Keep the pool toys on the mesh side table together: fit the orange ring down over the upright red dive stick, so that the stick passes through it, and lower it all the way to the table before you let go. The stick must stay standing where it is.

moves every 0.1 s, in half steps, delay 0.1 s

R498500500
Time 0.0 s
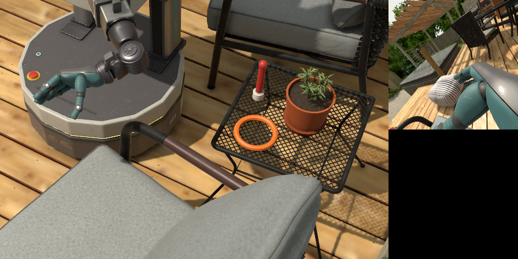C551 R423800512454533417413500548093t515490622i521603619m504605623r487605619l472601598e461783564

Rm500499500
R498500498i498500500m500485501r500493502l500498501
R498500498i496500500m500461494r500464501l501481507
Ri495500500m501443477r501442485l504457503
Rm502450466r503440464l509440482
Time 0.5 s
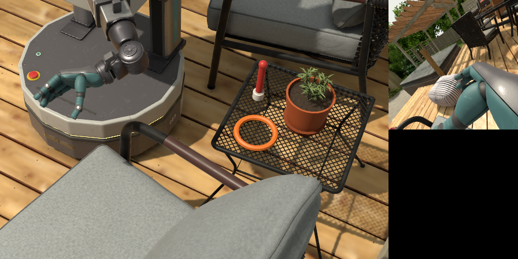C551 R423800512454533417413500548085t515490622i518603619m504577621r487582623l472590604e461783564

Rm502471471r504463462l509452467
Rm501489484r503485473
Rm501497494r501496488l502495487
Rr500498494l502499494
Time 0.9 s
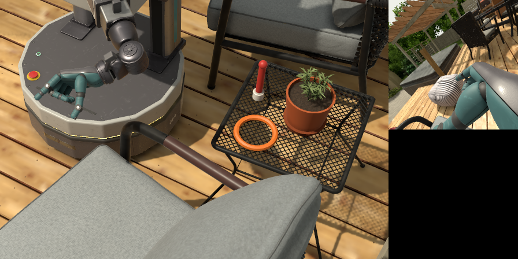C551 R423800512454533417413500549065t515490622i516603619m506537589r491533582l481533575e461783564

R507494493498496500500t500504500i499497501r500499497l501499497
R522486484496490501500t500508500i499494502
R542480474492482503500t500510500i500491503
R559476465490472504500t500511500i500490503
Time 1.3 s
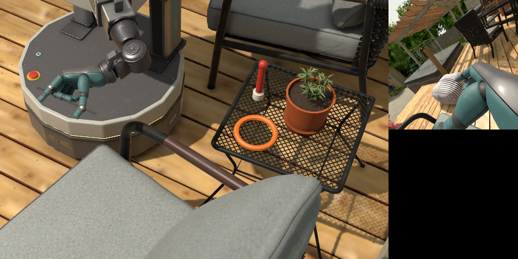C551 R427798509458531414410500544057t515496622i515599620m507537587r491531579l481532571e462783564

R570476459491466506500t500511500i500490502
R576478460489466508500t500511500i500490502
R579482462489464508500t500510500i500489501
R579484466491464508500t500507500i500489501
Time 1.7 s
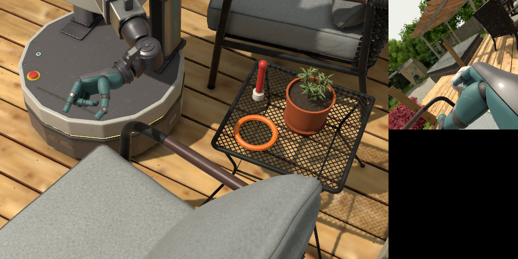C551 R444793500479523405402498521037t515509622i515586623m507537587r491531578l481532571e469782565

R582486469493462507500t500505500i500489500
R582490471493462509500t500504500i500497500
R585494475493464509500t500505500
R586496479495464509500t500506500i500499500
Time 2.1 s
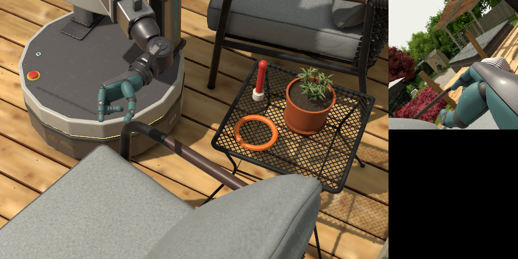C551 R463790494504517402400492495025t515516622i515576623m507537587r491531578l481532571e475784566

R585500485496462511500t500499500i500494500m500500499r500500499
R585502489496462511500t501510497i502481497m500499496r500499497l501500498
R588506491498462511500t500499500i500499500m499500500r500500499l501500500
R588508495500464510500t500502500m500500501
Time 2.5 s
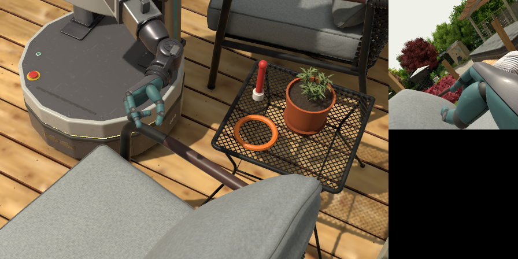C551 R483790490529516406406483469013t516523621i516565622m507536585r491531577l482532570e480786567

R587512501500464510500r500500501
R586516505500462512500i499503500
R585520508500462514500
R583522512502464514500
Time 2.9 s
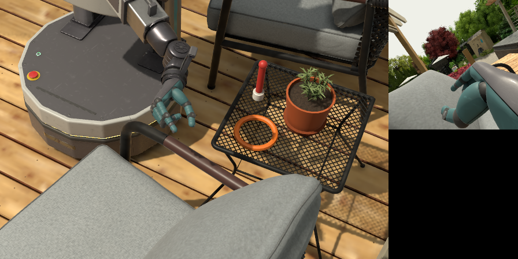C551 R504794491552519417420476445018t515522622i515573623m507536587r491531578l482532570e484789568

R582526516502464514500
R581530520504464513500
R577536523504466513500
R576540527505466515500
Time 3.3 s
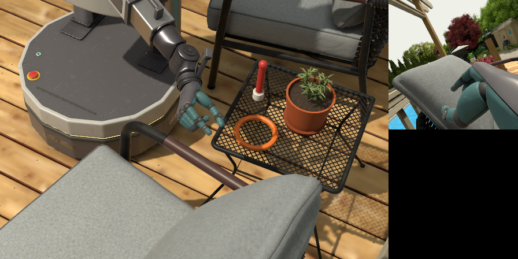C551 R523800495569528433440470426017t515522622i515573623m507536587r491531578l482532570e488792569

R572542530507464515500
R567544533509466515500
R563550536509466517500
R559554538509466517500
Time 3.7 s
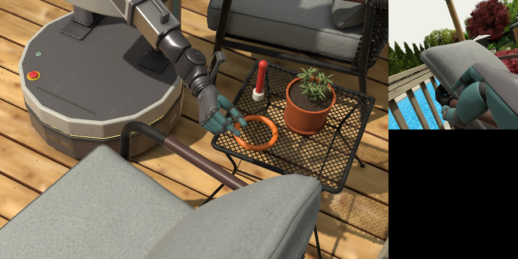C551 R539810503579539453464468412017t515522622i515573623m507536587r491531578l482532570e492796569

R556558541509468517500
R550560542509468519500
R544564545511468518500
R538568546514468520500
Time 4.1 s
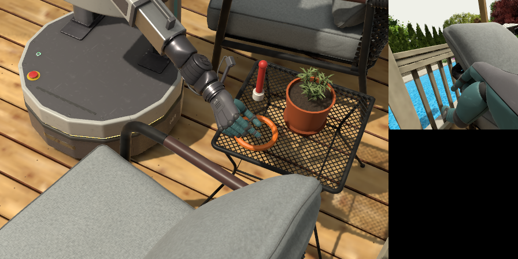C551 R552824513582553476490471405017t515522622i515573623m507536587r491531578l482532570e496801569

R535570547514470520500
R528574546514472520500
R520578547514472522500
R516580546514472522500
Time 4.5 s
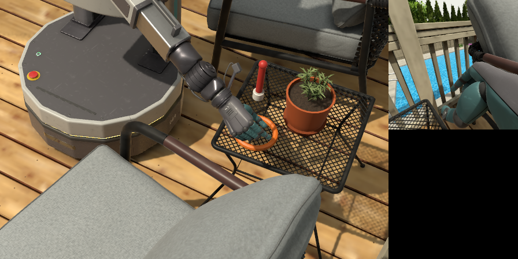C551 R560841524575566499515481403017t515522622i515573623m507536587r491531578l482532570e499807569

R510580543514474522500
R505582540514478520500
R501568526513484516500
R500550510508492509500
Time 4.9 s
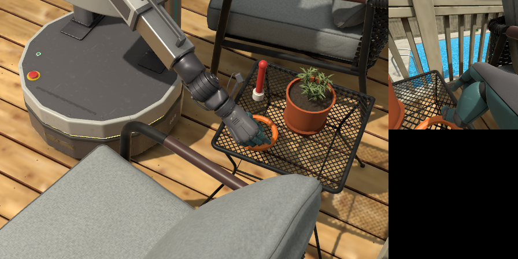C551 R561860535563575519534495406017t515522622i515573623m507536587r491531578l482532570e502815568

R498528502505498503500
R498510500502500502500
hold
R500498498
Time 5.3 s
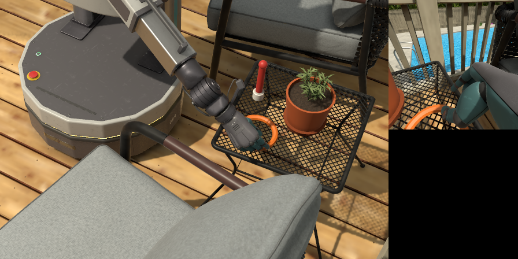C551 R561865535560577522536499407017t515522622i515573623m507536587r491531578l482532570e503819566

hold
hold
hold
R498496498
hold
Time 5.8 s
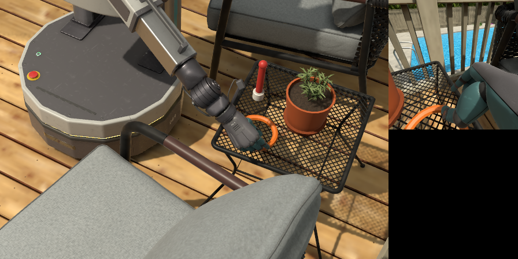C551 R561865535560577522536499407017t515522622i515573623m507536587r491531578l482532570e503819566

hold
R498500500
R503506506
R510514510
R510522510
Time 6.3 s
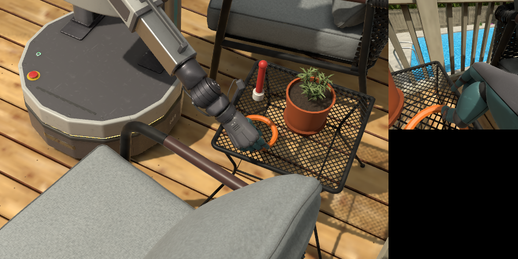C551 R562865536560577522536499407017t515522622i515573623m507536587r491531578l482532570e503820567

R508526509
R503524504
R500520500
hold
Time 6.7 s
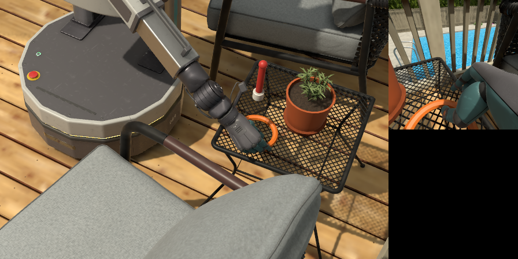C551 R564871537560577522536499407017t515522622i515573623m507536587r491531578l482532570e505824568

hold
hold
R498500500
R498504500
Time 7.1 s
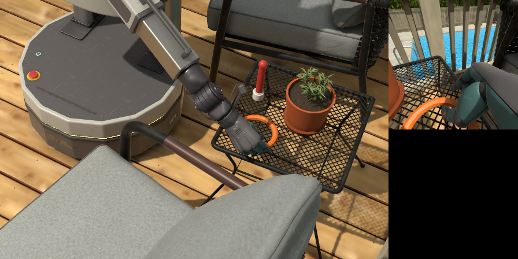C551 R564872537560577522536499407017t515522622i515573623m507536587r491531578l482532570e505826568

R500506500
R500504498
R498504498
R498506500
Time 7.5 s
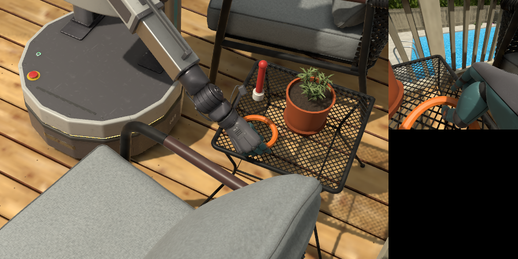C551 R564874537560577522536499407017t515522622i515573623m507536587r491531578l482532570e505827568

R498506500
R500504500
R500504500
R498506500
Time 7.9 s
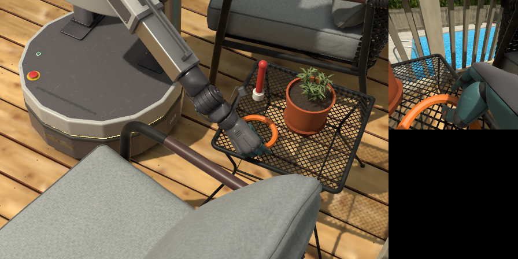C551 R564875538560577522536499407017t515522622i515573623m507536587r491531578l482532570e505828568

R498506498
R498506498
R498506500
R500498500
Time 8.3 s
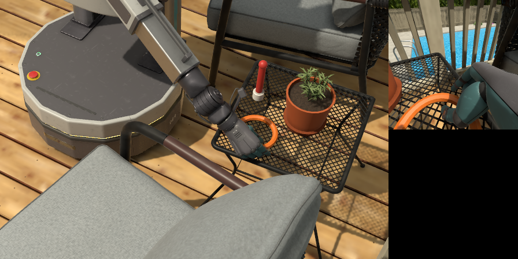C551 R563877537560577522536499407017t516522622i515573623m507536587r491531578l482532570e505829568

Rt498499500
hold
R498498500
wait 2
Rt500502500i500498500
Rt500504500i500495500
hold
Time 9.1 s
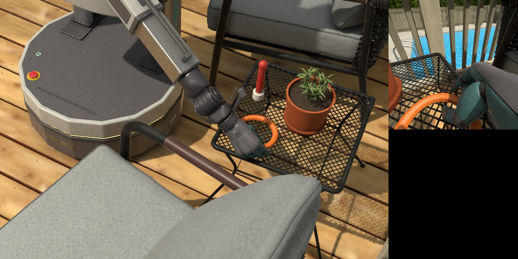C551 R564876538560577522536499407017t515522622i515572623m507536587r491531578l482532570e506829568

Rt499504501i500495500
Rt500503500i501494499
Rt500504500i501494499
Rt499505500i500497500
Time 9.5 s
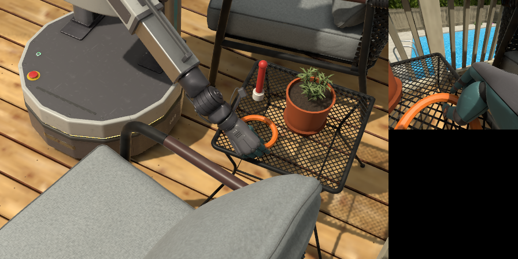C551 R564876538560577522536499407009t516527622i515566623m507536587r491531578l482532570e506829568

Ri500501500
Rt500504500
Rt499501500i500499500
Ri500501500
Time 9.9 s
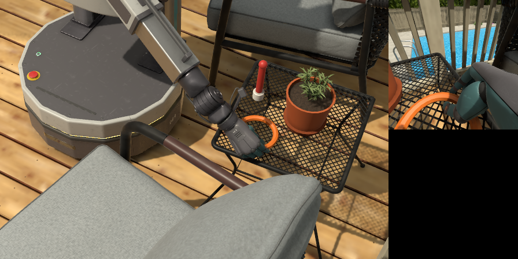C551 R564876538560577522536499407004t516531622i516564622m507536587r491531578l482532570e506829568

hold
Rt500509497i500496499m500500499r500500499l501500499
Rt501517494i502488497m500498496r500499496l501499497
Rt501517494i502487497l502499496
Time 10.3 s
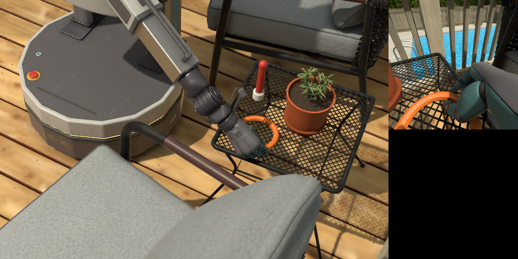C551 R564876538560577522536499407002t515533622i516564622m507536586r491531578l482532570e506829568

R498500500t501514495i502487497m500498496r500499496l502499496
Ri502486497m500498496r500499496l502500496
R500502500t502514495i502485496m500498496r500499496l501499496
Rt502515494i502483495m500499496r500499496l501499496
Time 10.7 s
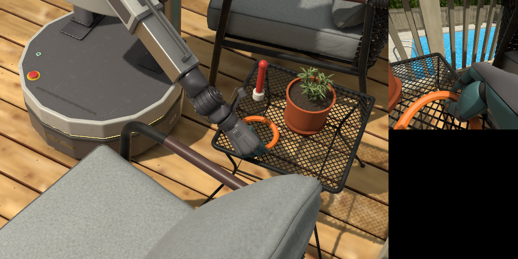C551 R563876538560577522536499407000t515535621i516564622m507534581r492530573l484531564e505829568

Rt502518492i503481494m500499496r500499496l501499496
Rt502522490i504478493m500499496r500499496
R498502500t503525488i505474491m500499496r500499496
Rt503528486i504471489m500499496r500499496l500501499
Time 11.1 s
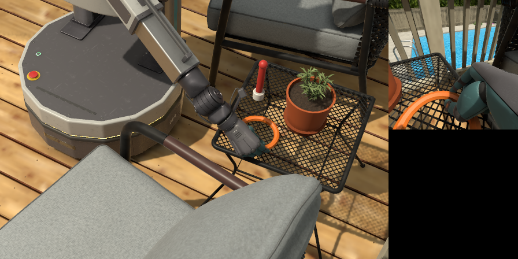C551 R564877538560577522536499407000t516535621i517563622m507532576r492528569l484530560e506829568

Rt504531484i506467486m500500496r500500496l500501499
Rl500501499
R500498500m500500497r500500497l500501499
R500486500m500500498r500500497
R500470498
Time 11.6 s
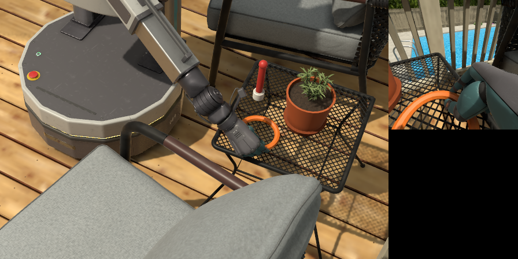C551 R563876538560577522536499407000t516536621i516562622m507532572r492528566l483531557e505829568

R497450496
R497434494
R498420490500498500500
R498410488500494500500
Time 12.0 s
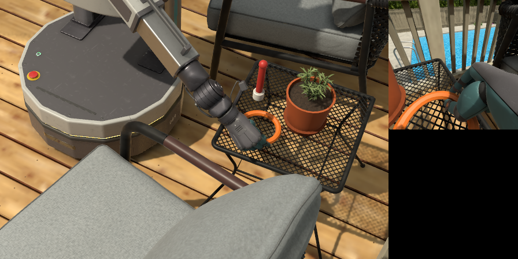C551 R563867537560577522536499407000t516535621i516562622m507532570r492528565l483531556e505821568

R498406488500494500500
R499406494500494500500
R501406504500492498500
R501410518502490498500
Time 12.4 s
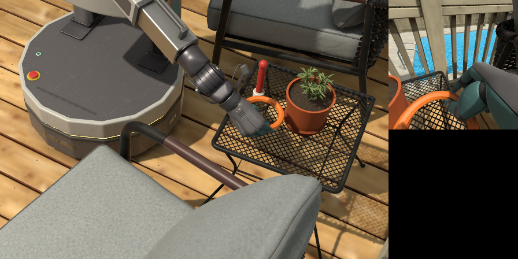C551 R563847535558577524540499408000t516535622i516562622m507532570r492528565l483531556e504803565

R503420540502490500500
R504434560500492500500
R507452574500492498500
R507470584502492498500
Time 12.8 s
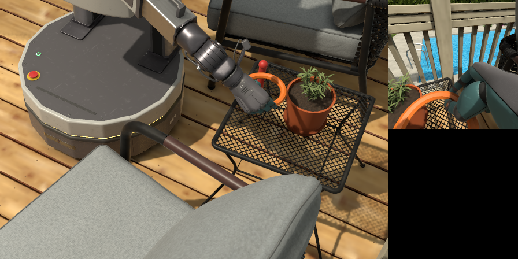C551 R564829543557577528546499411000t516535622i516562622m507532570r492528565l483531556e504789571

R508484590502492498500
R507496586500494500500
R505506576500496500500
R505508564
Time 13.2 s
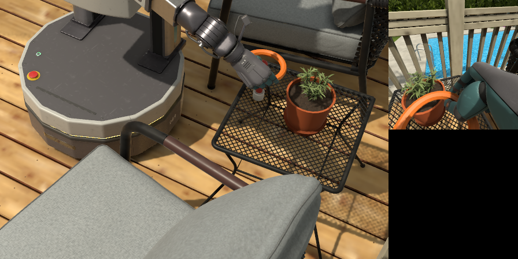C551 R566826562556577531550498413000t516535622i516562622m507532570r492528565l483531556e503785586

R504506546502498500500
R501506528
R500504512
R498500502
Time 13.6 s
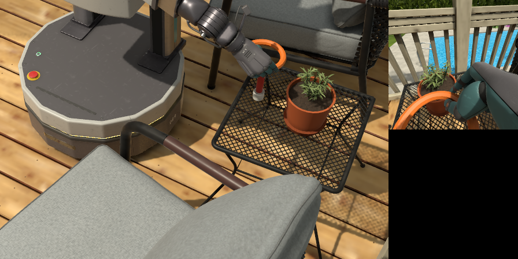C551 R567827573555577532551499414000t516535622i516562622m507532570r492528565l483531556e503787595

hold
hold
R500512498
R499528496
R499542496
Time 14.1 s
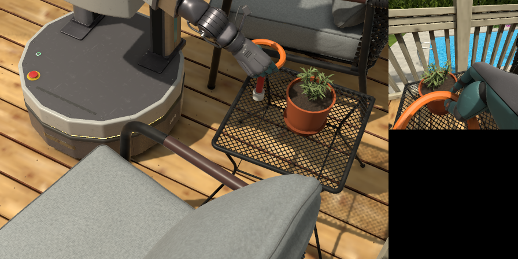C551 R567829574555577532551499414000t516535622i516562622m507532570r492528565l483531556e503788595

R499554496
R499564496
R499568494
R499570496
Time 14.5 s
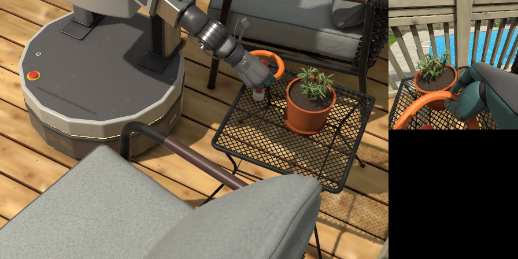C551 R568841573555577532551499414000t516535622i516562622m507532570r492528565l483531556e504798594

R500570498
R500568500
R502568500
R504566501
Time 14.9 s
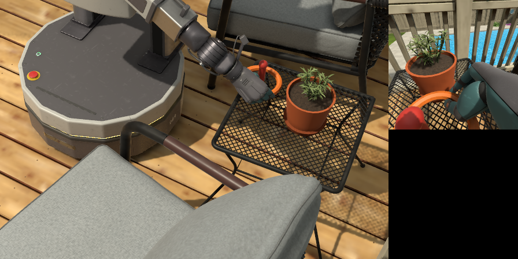C551 R568857573555577532551499414000t516535622i516562622m507532570r492528565l483531556e505811593

R506562501
R506552499
R506540497
R504528497
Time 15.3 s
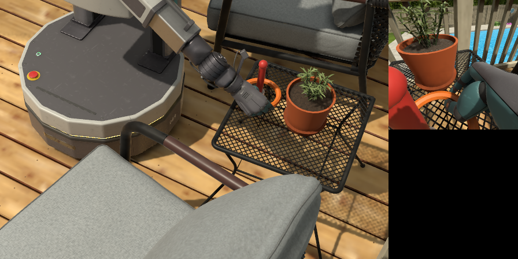C551 R569871573555577532551499414000t516535622i516562622m507532570r492528565l483531556e507823593

R502518498
R502512498
R502510498
hold
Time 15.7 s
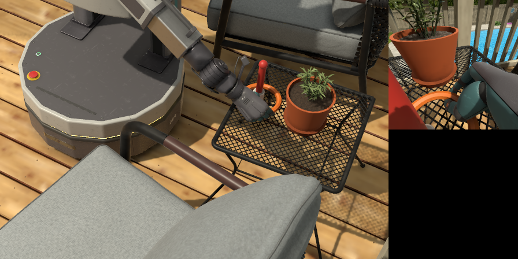C551 R570876572555577532551499414000t516535622i516562622m507532570r492528565l483531556e508828592

hold
Rt504524489i504475491
R498498500t501509497i501491498r500500499
Rt500499500i501500500r500501500
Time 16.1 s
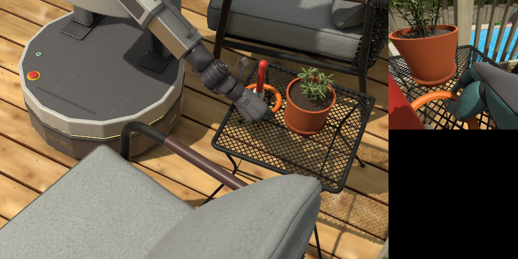C551 R570876572555577532551499414000t516535622i516562622m507532570r492528565l483531556e509828592

Ri501500500r499500500
Ri500501500r500500499
Rt500500499r500500499
Rt500498500i500502500
Rt499492500i499507500m500500503r500500503l500499504
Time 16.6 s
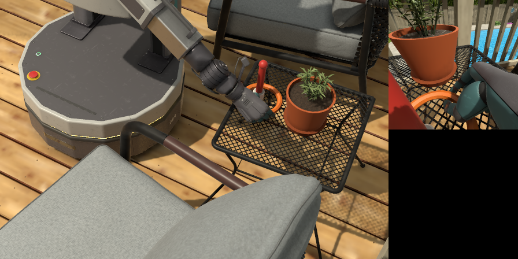C551 R570876572555577532551499414001t516533622i516565623m507532570r492528565l483531557e509828592

Rt499491500i499509500m500501507r499501506l499500505
Ri499506500m500500509l499501510
Rt499496500m500503510
R500496498i500499500r500501503l500501505
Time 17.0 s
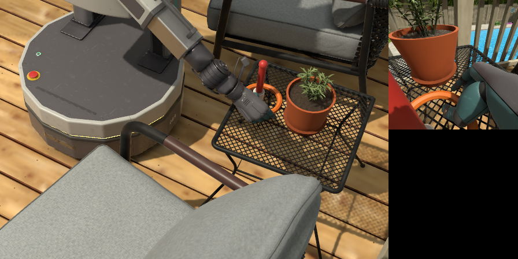C551 R570876572555577532551499414013t516525622i515573623m507532578r491529571l482531564e509828592

R498482498m499503505r500501503
R495464497i500498500r500501503l500501502
R488446492t500501500m500501503r500501503l500501502
R481432483t500496500i500503500r500501503l500501502
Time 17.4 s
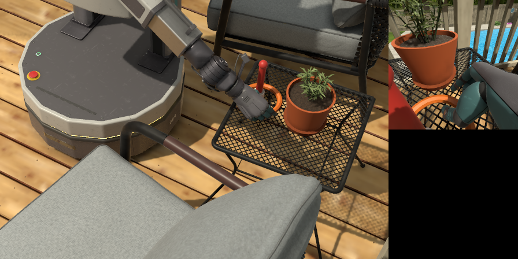C551 R570871572555577532551499414015t515523622i515572623m506536584r492530575l481532567e508825592

R469428473t500493500i500507500m500501502
R459432462t500490500i500510500l501500503
R452440456t500489500i500511500
R449444454t500490500i500510500l500500501
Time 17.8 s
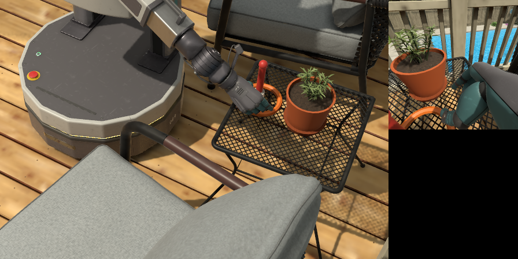C551 R563856565555577532551499414027t515516622i515580623m506537587r492531578l482533570e502812588

R452448456
R454454459
R464466468
R475478476l501500501
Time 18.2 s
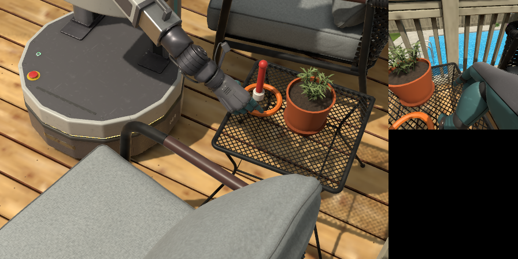C551 R552846556555577532551499414039t515508622i515588622m506537587r492531578l481532570e493803580

R488490488
R495496497
R498498500
hold
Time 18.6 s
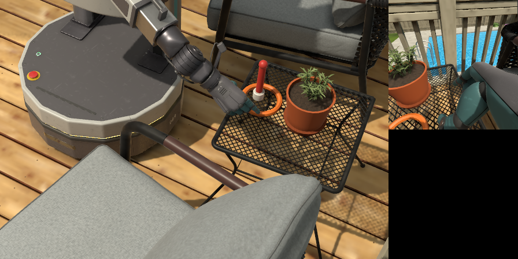C551 R550844553555577532551499414040t515507622i515588622m506537587r492531578l482532571e490800578

hold
hold
hold
hold
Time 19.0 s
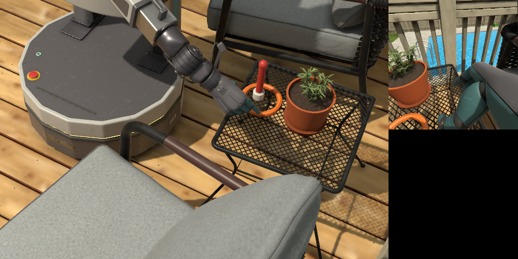C551 R550844553555577532551499414040t515507622i515588622m506537587r492531578l482532571e490800578

hold
hold
hold
hold
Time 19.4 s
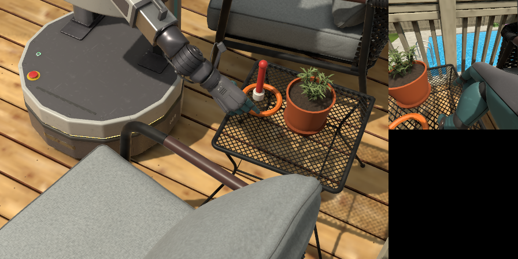C551 R550844553555577532551499414040t515507622i515588622m506537587r492531578l482532571e490800578

done
